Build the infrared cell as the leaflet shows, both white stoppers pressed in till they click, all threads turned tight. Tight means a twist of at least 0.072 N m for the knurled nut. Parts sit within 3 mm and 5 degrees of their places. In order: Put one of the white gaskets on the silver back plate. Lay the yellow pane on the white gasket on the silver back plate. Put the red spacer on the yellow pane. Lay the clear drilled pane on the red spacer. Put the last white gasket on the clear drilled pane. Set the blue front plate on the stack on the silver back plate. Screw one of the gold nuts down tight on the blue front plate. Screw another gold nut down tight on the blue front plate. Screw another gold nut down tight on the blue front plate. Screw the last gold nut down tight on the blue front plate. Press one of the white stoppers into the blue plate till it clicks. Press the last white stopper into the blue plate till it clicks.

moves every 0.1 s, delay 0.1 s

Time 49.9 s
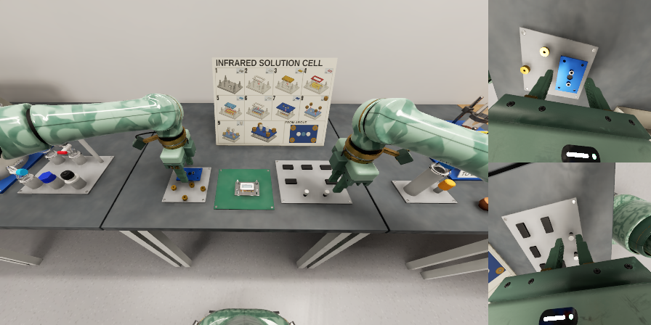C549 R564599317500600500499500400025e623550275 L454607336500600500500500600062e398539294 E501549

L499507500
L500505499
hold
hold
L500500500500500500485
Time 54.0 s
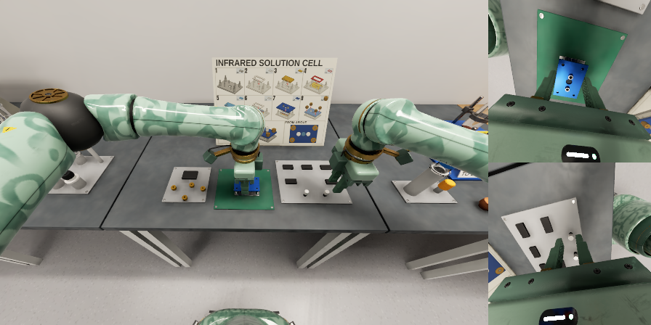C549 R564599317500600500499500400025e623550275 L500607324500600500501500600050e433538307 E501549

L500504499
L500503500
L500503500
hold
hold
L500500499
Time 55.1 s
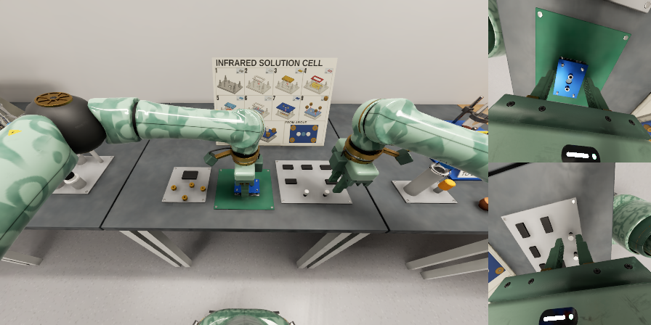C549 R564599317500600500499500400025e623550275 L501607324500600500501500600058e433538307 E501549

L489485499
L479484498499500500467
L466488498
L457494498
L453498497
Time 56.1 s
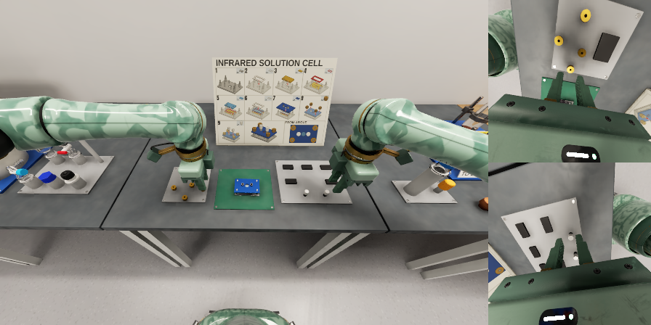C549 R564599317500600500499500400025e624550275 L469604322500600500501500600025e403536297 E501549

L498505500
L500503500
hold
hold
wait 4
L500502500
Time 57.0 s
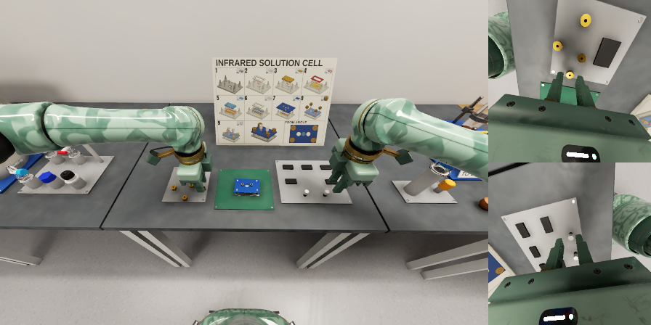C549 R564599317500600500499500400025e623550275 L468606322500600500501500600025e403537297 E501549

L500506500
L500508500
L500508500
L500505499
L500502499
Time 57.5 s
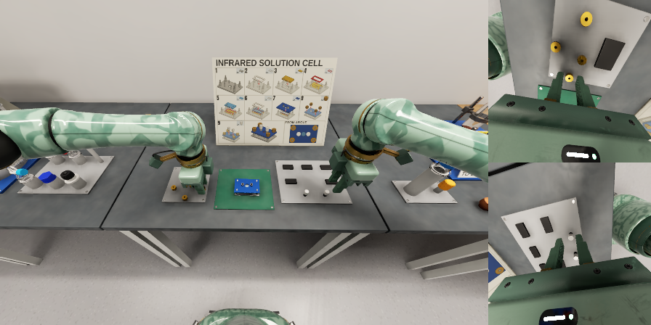C549 R564599317500600500499500400025e623550275 L468609322500600500501500600025e403539297 E501549

hold
hold
L500500499500500500485
hold
hold
L500499500
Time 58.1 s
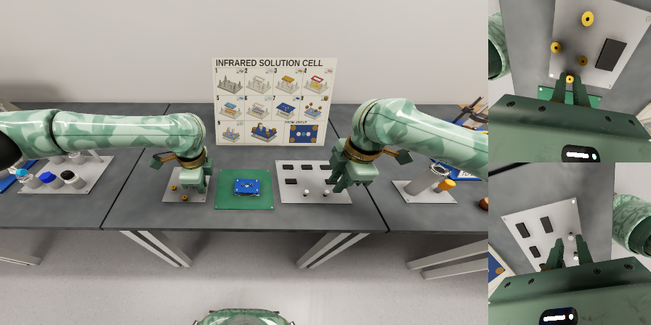C549 R564599317500600500499500400025e623550275 L468610322500600500501500600014e403540297 E501549

hold
L500499500501500500495
hold
hold
L500495499
L501490499500498500500
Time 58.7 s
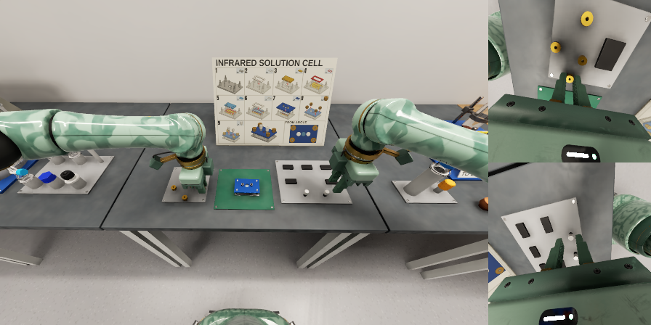C549 R564599317500600500499500400025e623550275 L468609322500600500501500600014e403539297 E501549

L506483501500489500500
L514479502499478500500
L522482502499465500500
L527489503500455500500
L529493504500451499500
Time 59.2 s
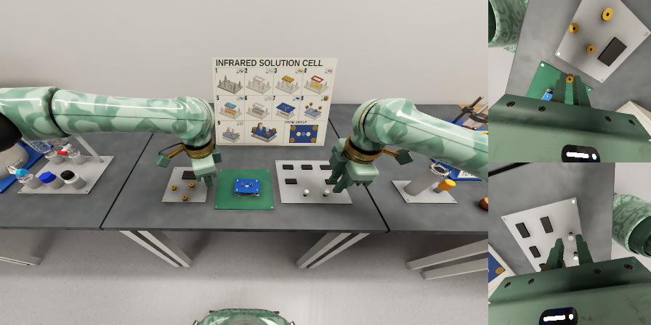C549 R564599317500600500499500400025e623550275 L477601323499600500451500587014e412530301 E501549

L530495503500450499500
L530497503500450499500
L530498503500450499500e533481505
L529498504499451499500
L529498504499450500500
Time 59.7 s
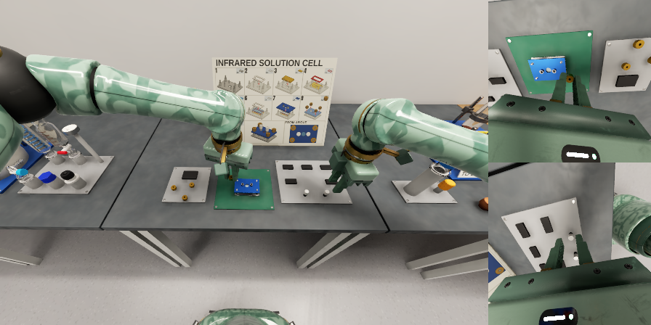C549 R564599317500600500499500400025e623550275 L494599326500600500401500510014e430521305 E501549

L529500503500450500500
L529501503501452500500
L524501503500460499500
L518503502500470499500
L512504501500480499500
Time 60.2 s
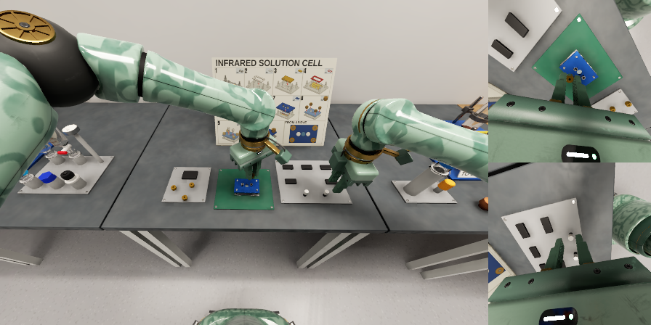C549 R564599317500600500499500400025e623550275 L507600328500600499424500436014e447516304 E501549

L507504500500488500500
L503503500500495500500
L500502500501498500500
hold
hold
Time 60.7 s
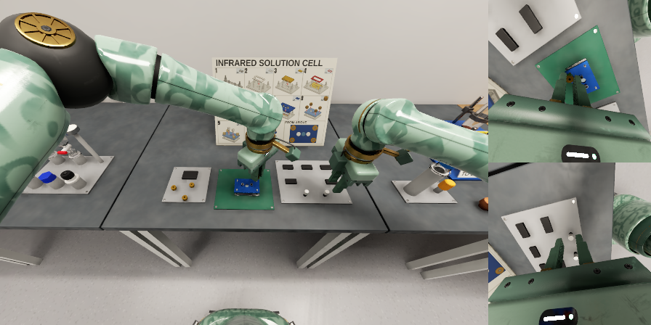C549 R564599317500600500499500400025e623550275 L509602328500600500432500427014e450516304 E501549

L500500500
hold
hold
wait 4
L500500498
L500501498
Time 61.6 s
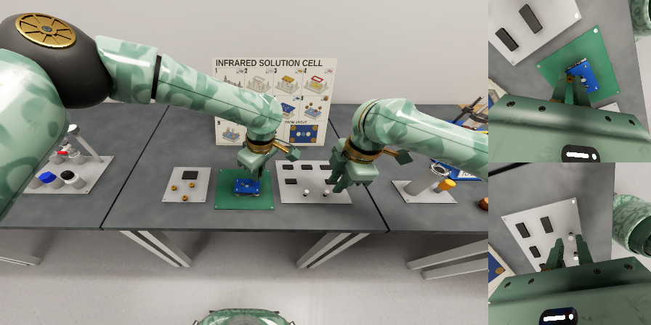C549 R564599317500600500499500400025e623550275 L509602328500600500432500427014e450517304 E501549

L500503499
L500504500
L500503500
L500503499
L500503499
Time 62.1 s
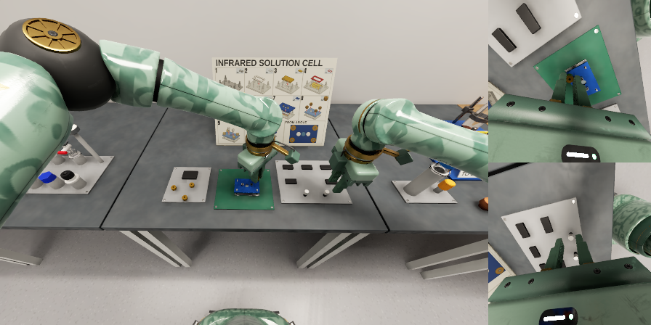C549 R564599317500600500499500400025e623550275 L509604328500600500432500427014e450518304 E501549

hold
hold
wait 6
L500500499500520500500
L500501499500541500500
L499501500500551500500
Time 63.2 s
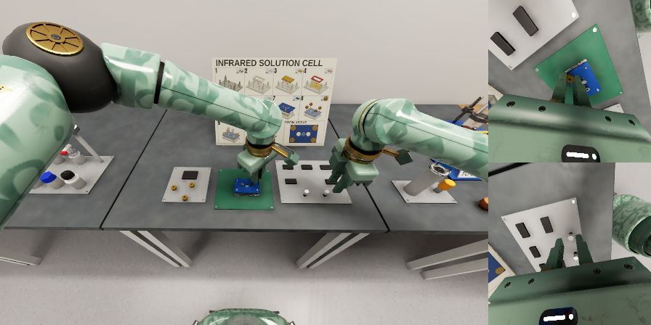C549 R564599317500600500499500400025e623550275 L509605328500600500418500443014e448521305 E501549

L499501500500555500500
L499501500500556500500
L499501500501556500500
L499501500501555500500
L499501500500556500500
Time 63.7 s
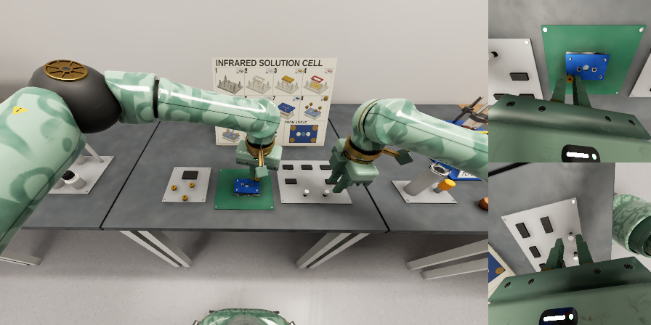C549 R564599317500600500499500400025e623550275 L509605328500600500409500542014e444531307 E501549

L499501500500557501500
L499500500501556500500
L499500500501556500500
L500500500501556500500
L500500500501556500500
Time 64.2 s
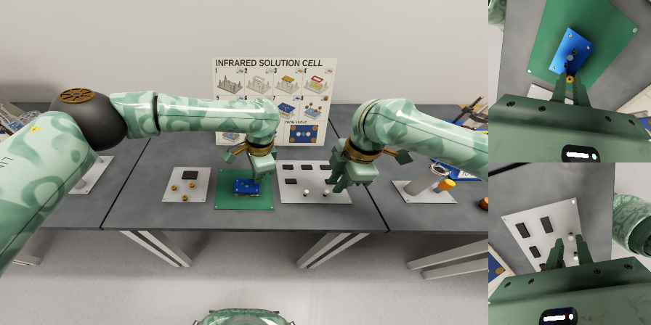C549 R564599317500600500499500400025e623550275 L509605328500600500493500600014e442540307 E501549

L500500500501556500500
L500500500501556500500
L500500499501556500500
L500500499501556499500
L500500499501555499500
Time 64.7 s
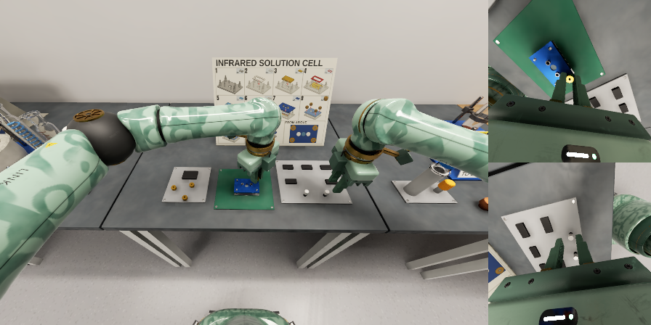C549 R564599317500600500499500400025e623550275 L509605328499600500585501553014e442548306 E501549

L500500499501556499500
L501500499501557500500
L501500499501556500500
L500500499500555500500
L500500499500556500500
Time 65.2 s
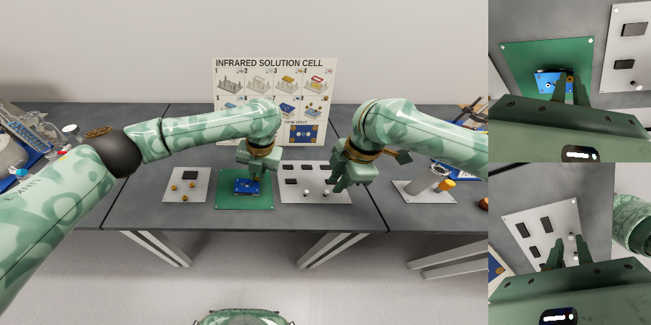C549 R564599317500600500499500400025e623550275 L509605328500600500587500451014e443556305 E501549

L500500499501554499500
L499500499500549499500
L499500500500540500500
L500499500501527500500
L500499500501516500510
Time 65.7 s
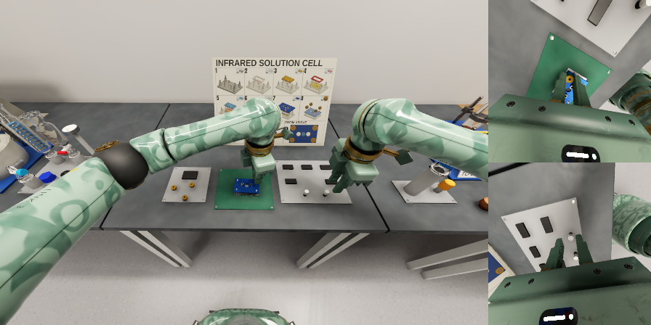C549 R564599317500600500499500400025e623550275 L509605328500600500517500401014e443561303 E501549

L500499499500507500508
L500499499
L500499499500500500500
hold
hold
L500499500500479500500
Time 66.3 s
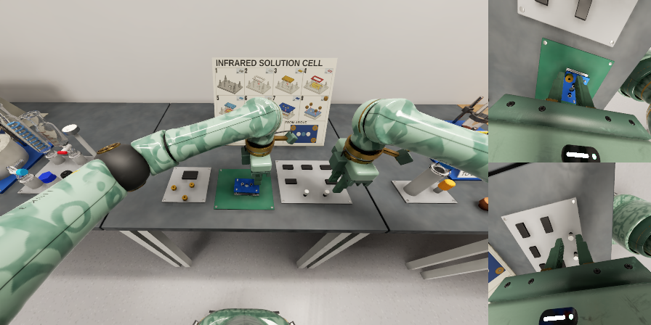C549 R564599317500600500499500400025e623550275 L509605328500600500507500400022e444561303 E501549

L500499500500457500500
L500499500499447500500
L501498500499444500500
L501498500500442500500
L500499500500442501500
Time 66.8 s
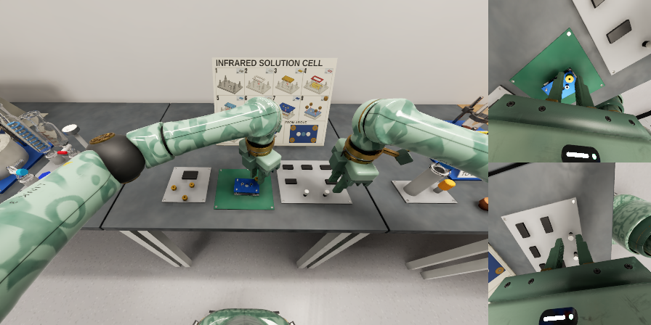C549 R564599317500600500499500400025e623550275 L510604328500600500580500440022e442554305 E501549

L500499500499442500500
L500499500499441500500
L500499499499441500500
L500499499499442500500
L500499499499442500500
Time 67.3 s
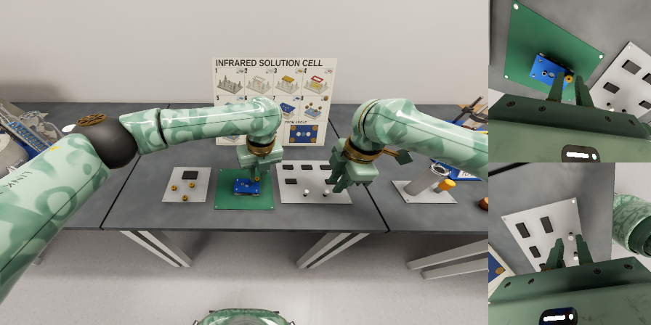C549 R564599317500600500499500400025e623550275 L510604328500600500589500546022e442545307 E501549

L500499500500442500500
L500499500500442500500
L499499499499441500500
L499500499499441500500
L500500499499442500500
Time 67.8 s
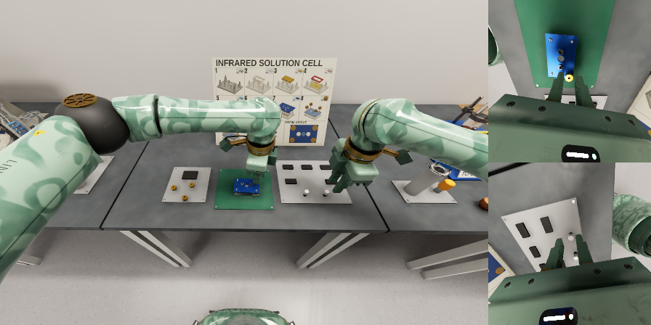C549 R564599317500600500499500400025e623550275 L510604328500600500497500600022e443537307 E501549

L500499499499442500500
L500499500499442500500
L500499500500442500500
L500499499500442500500
L500499499499442500500
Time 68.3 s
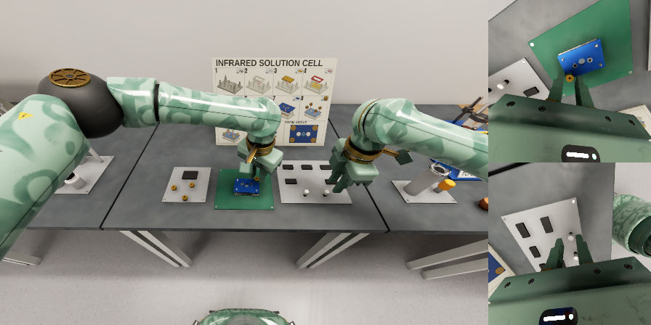C549 R564599317500600500499500400025e623550275 L510604328500600500409500541022e445528306 E501549

L500499499499442499500
L500500499500442499500e510479496
L500500499500443500500
L500499500500450500500
L500499500499458500500
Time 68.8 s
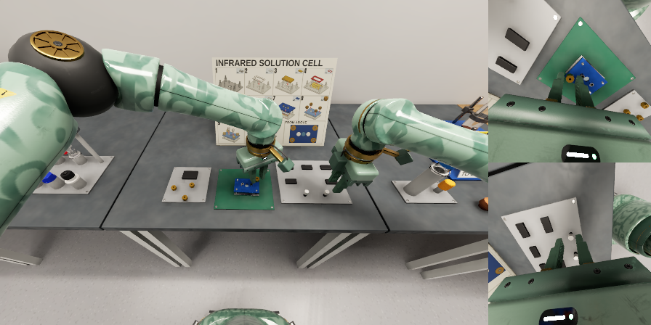C549 R564599317500600500499500400025e623550275 L510604328500600500421500438022e450518304 E501549

L500499500499471500500
L500499500500484500500
L500500499501493499500
L499500499500498500500
hold
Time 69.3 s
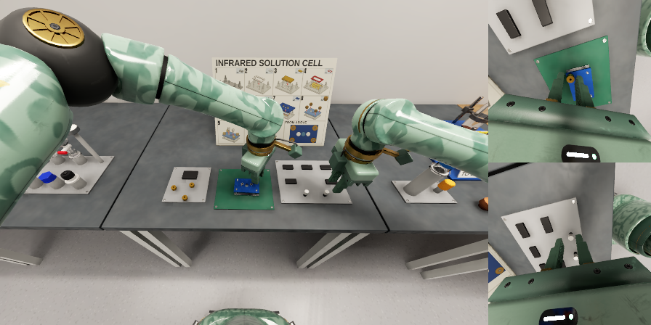C549 R564599317500600500499500400025e623550275 L510604328500600500451500413022e452515303 E501549

hold
L500499498
L499499498500500500487
hold
hold
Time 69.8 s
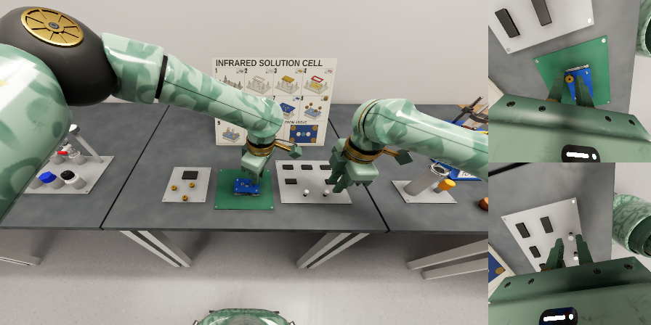C549 R564599317500600500499500400025e623550275 L510604328500600500451500413013e452515303 E501549

hold
L499500499500504500500
L499501499501521500500
L500502499501540500500
L500503499500552500500
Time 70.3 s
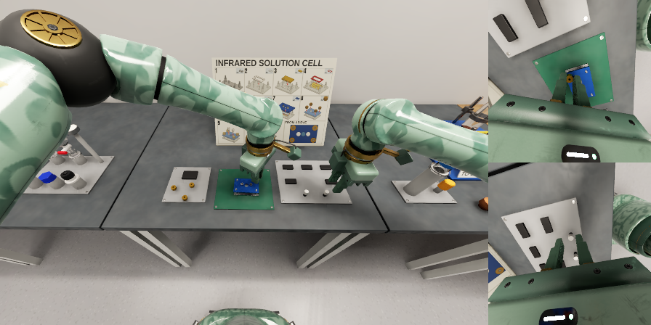C549 R564599317500600500499500400025e623550275 L509604328500600501433500426013e450518304 E501549

L500503499500558500500
L500502499500558500500
L500502500500559500500
L500502500500559500500
L501502500500558500500e496518502
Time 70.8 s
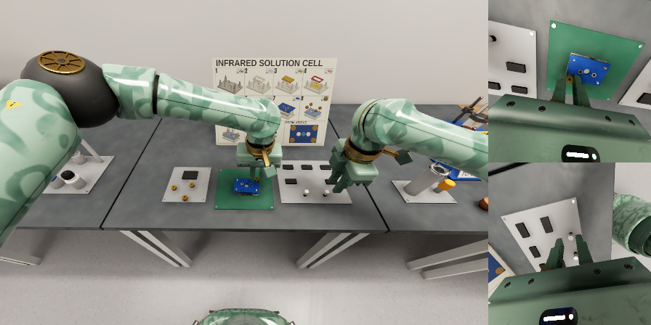C549 R564599317500600500499500400025e623550275 L509604328500600500403500525013e445529307 E501549

L501502500500559500500
L501502500501559500500
L501502499501559499500
L501502499500559499500
L501502499500559500500
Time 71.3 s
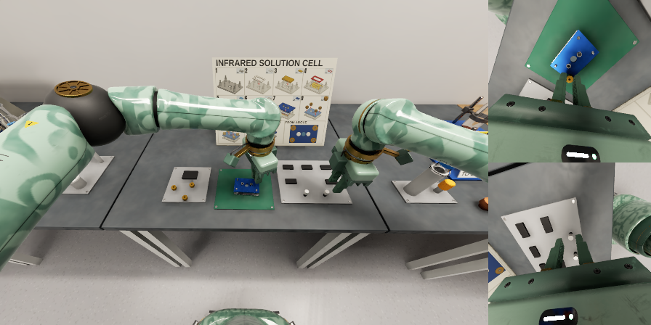C549 R564599317500600500499500400025e623550275 L509604328500600500480500598013e442538307 E501549

L501502499501559500500
L501502499500559500500
L501502499500559500500
L501502499500559499500
L501501499500558499500
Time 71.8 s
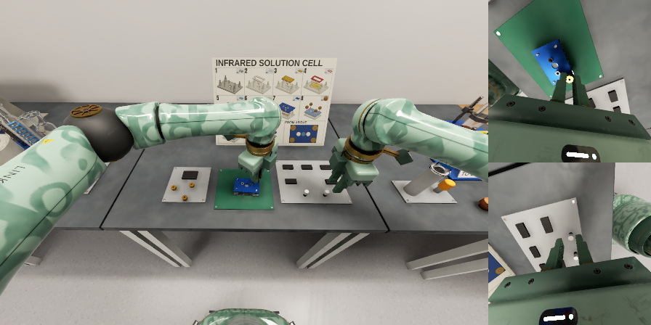C549 R564599317500600500499500400025e623550275 L509604328500600500579500561013e442547306 E501549

L501501499501559500500
L501501499501559500500
L501501498500559499500
L500501498500559499500
L500501499501559499500
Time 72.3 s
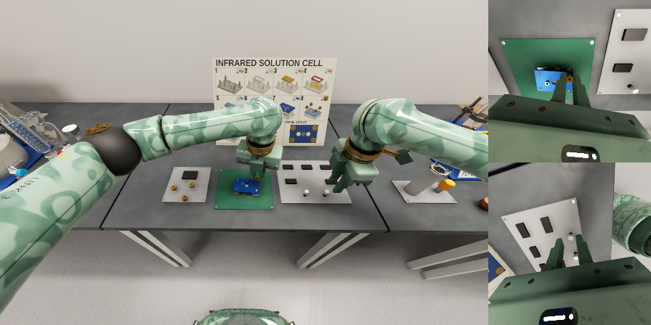C549 R564599317500600500499500400025e623550275 L510604328500600500590500456013e443554305 E501549

L500501499501558500500
L500501499500551500500
L500501499500543500500
L500500499500530500500
L500499499500517500510
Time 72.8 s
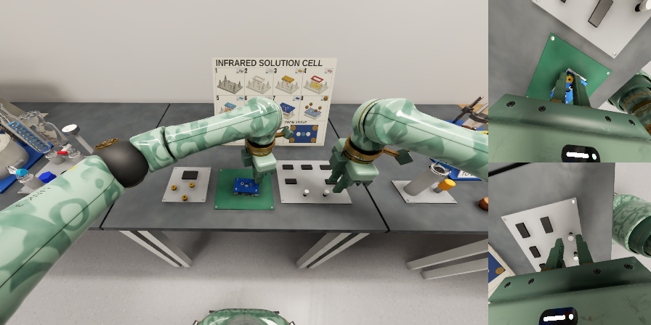C549 R564599317500600500499500400025e623550275 L510605328500600500517500401013e444560303 E501549

L500498500500507500509
L500499500500502500500
hold
L500499499
L500499499
hold
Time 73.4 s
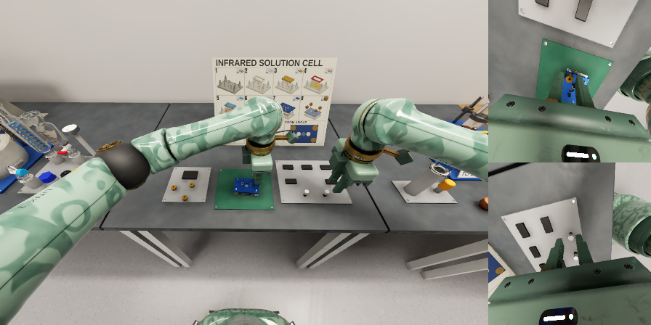C549 R564599317500600500499500400025e623550275 L510604328500600500507500400022e444560303 E501549

hold
L500499500500479500500
L500499499500457500500
L499499499500448500500
L499500500499444500500
L499500500499442500500
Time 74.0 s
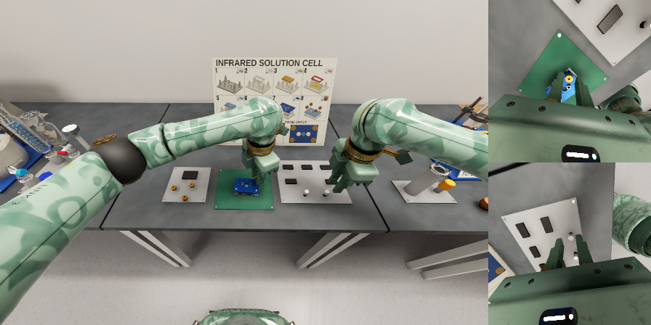C549 R564599317500600500499500400025e623550275 L510604328500600500564500424022e443555305 E501549

L499499500500441500500
L500499499500441500500
L500499499499442500500
L500499499499442500500
L499499500499442500500
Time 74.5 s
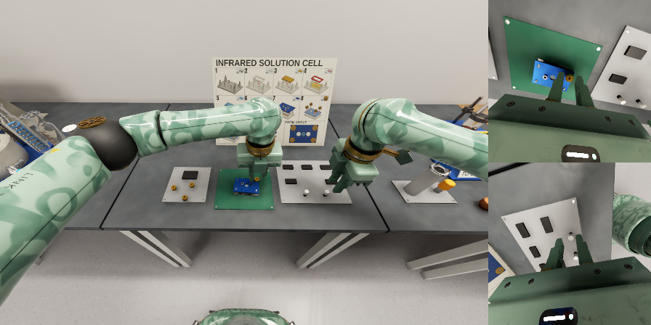C549 R564599317500600500499500400025e623550275 L509604328500600500597500525022e442546306 E501549

L499499500499442500500
L500499499499442500500
L500499499500442500500
L500499499500442500500
L500500499499442500500
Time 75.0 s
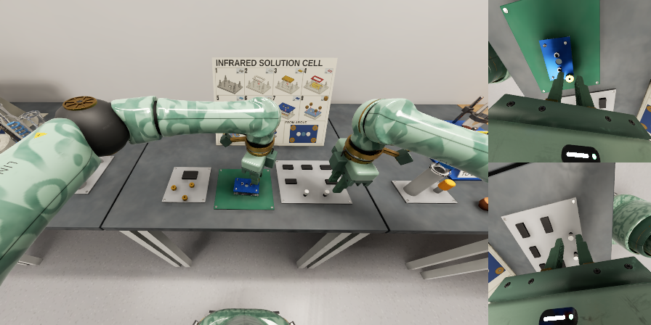C549 R564599317500600500499500400025e623550275 L509604328500600501520499598022e442538307 E501549

L500500499499442500500
L500499499499441500500
L500499499499442500500
L499499500499442500500
L500499499500442500500
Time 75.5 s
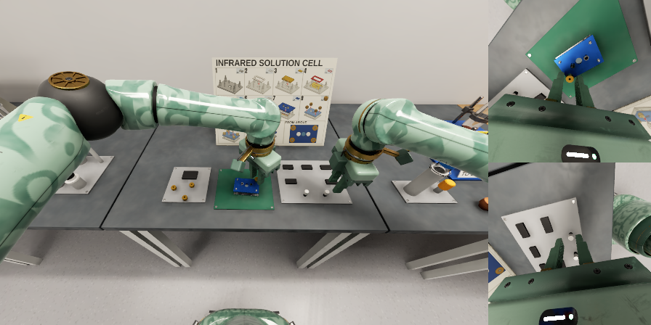C549 R564599317500600500499500400025e623550275 L509604328500600500421500561022e444529307 E501549

L500499499500442500500
L500500500499441500500
L500500500499442499500e509481496
L500499499500443499500
L500499499500450500500
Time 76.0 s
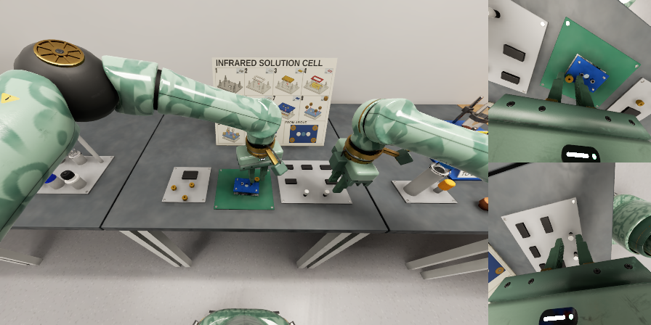C549 R564599317500600500499500400025e623550275 L509604328500600500411500455022e449519305 E501549

L500499500500458500500
L499499500500471500500
L499499499500484500500
L500500499500493500500
hold
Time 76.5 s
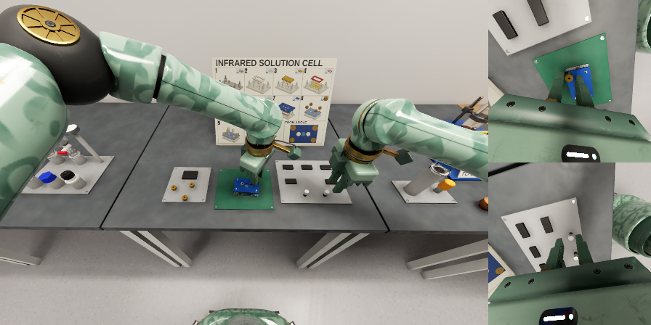C549 R564599317500600500499500400025e623550275 L509604328500600500450500413022e452515303 E501549

hold
hold
L501499500
L501499500500500500487
hold
hold
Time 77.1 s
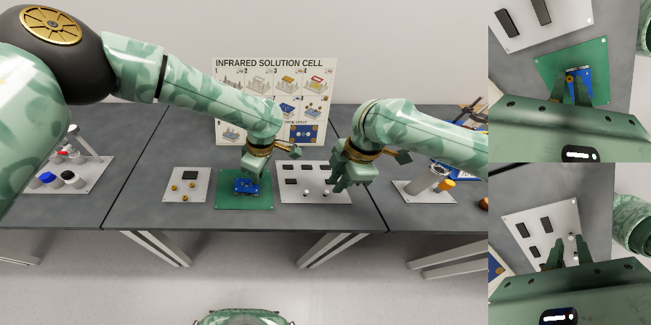C549 R564599317500600500499500400025e623550275 L510604328500600500451500413014e452515303 E501549

hold
L501500499500504500500
L501501499500521500500
L500502499500540500500
L500502500500552500500
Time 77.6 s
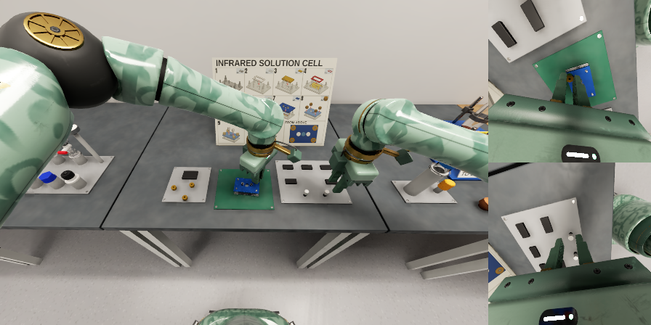C549 R564599317500600500499500400025e623550275 L510604328500600500426500432013e450518304 E501549

L500502500500557500500
L500502500500558500500e491518504
L500502500501559500500
L500502500501559500500
L500502500500559500500
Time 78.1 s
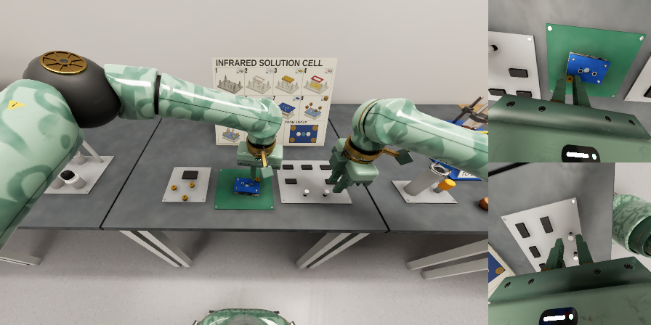C549 R564599317500600500499500400025e623550275 L510604328500600500406499535013e445528307 E501549

L500502500500559500500
L500502500500559500500
L500501500500559500500
L500501500501559500500
L500501500501559499500
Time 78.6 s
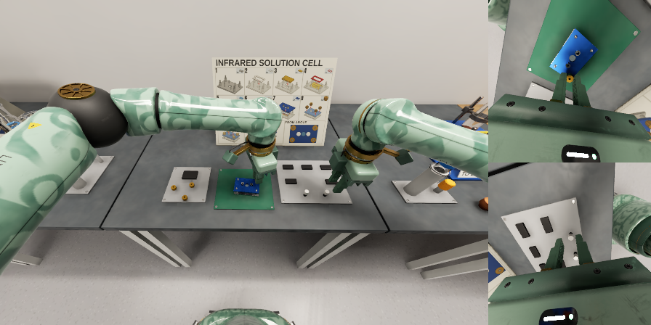C549 R564599317500600500499500400025e623550275 L510604328499600500491500600013e443538307 E501549

L500501500500559499500
L500501500501559500500
L500501500501559500500
L500501500501559500500
L500501500501558500500
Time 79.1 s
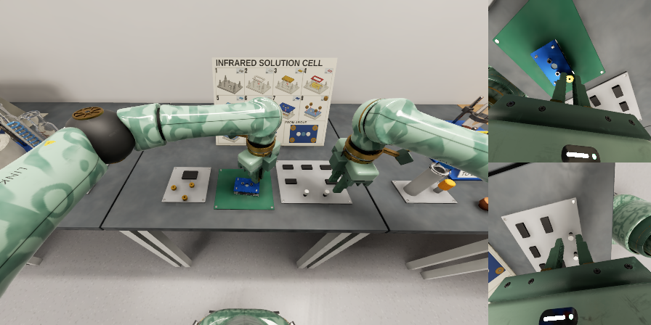C549 R564599317500600500499500400025e623550275 L510604328500600500579500561013e442545307 E501549

L500501499501558499500
L500501499501559499500
L500501499501559500500
L500501499500558500500
L500501499500559500500
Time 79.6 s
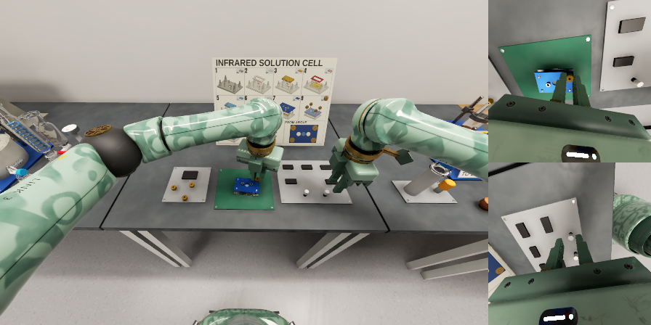C549 R564599317500600500499500400025e623550275 L510605328500600500584500446013e443554305 E501549

L500501499501557499500
L500501499501551499500
L500500499500543500500
L500500499500530500500
L500499499500517500510
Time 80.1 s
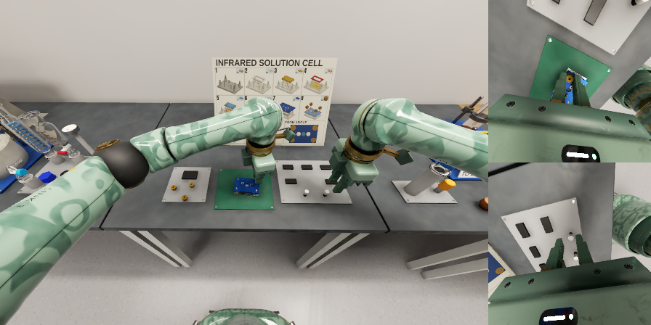C549 R564599317500600500499500400025e623550275 L510605328500600500513500401013e444560303 E501549

L500498499500507500509
hold
hold
L500500500500500500500
hold
hold
L500499499
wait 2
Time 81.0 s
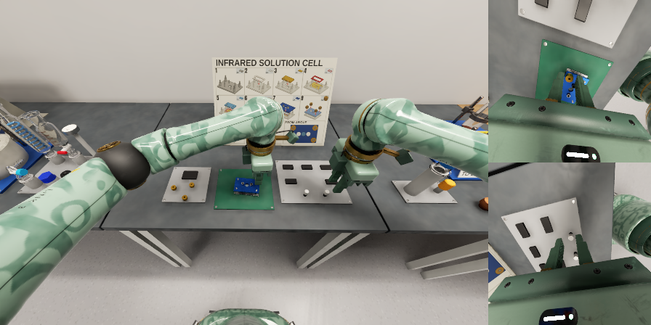C549 R564599317500600500499500400025e623550275 L510604328500600500507500400022e444560303 E501549

L500500500500479500500
L500499500500457500500
L500499499500448500500
L500500499499444500500
L500499500499441500500
